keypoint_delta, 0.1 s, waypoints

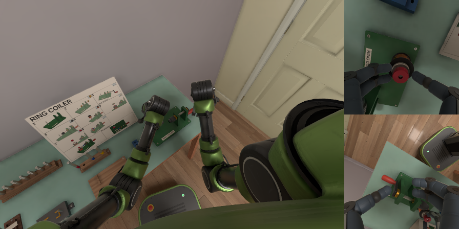R 133 637 439, 0 100 0, -28 0 -96, 37, tips 0 -27 129, 12 27 131, -12 27 131. L -108 722 411, 1 100 1, -75 0 66, 37, tips 0 28 129, 12 -26 130, -12 -27 131. Base. Camera 792, 0 84 54, 100 0 0

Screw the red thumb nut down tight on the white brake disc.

R500500500499500496501500504t500501500i500500500m500500500 L501500500506500495492499506t500497500i500503500m500504500 B500500500
